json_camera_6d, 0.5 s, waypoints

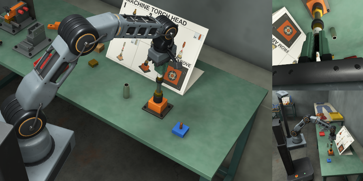R 93 -83 1554, -3 70 71, -76 45 -47, 10. Base. Camera 1261, 3 -71 -71
{"arm": {"position": [0.093, -0.083, 1.554], "rotation": [0.650, 0.553, -0.522, -0.759, 0.446, -0.473], "gripper": 0.010}, "base": [0.000, 0.000, 0.000]}

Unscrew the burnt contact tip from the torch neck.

{"arm": {"position": [0.092, -0.083, 1.554], "rotation": [0.963, -0.168, 0.209, 0.267, 0.688, -0.675], "gripper": 0.020}, "base": [0.000, 0.000, 0.000]}
